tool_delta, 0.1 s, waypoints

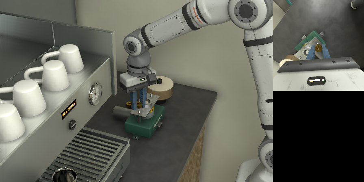R 3 743 1075, 0 100 0, -85 0 -53, 23. Base. Camera 864, 0 54 84, 100 0 0

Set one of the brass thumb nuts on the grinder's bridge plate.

R501496506501500478492 B499500500
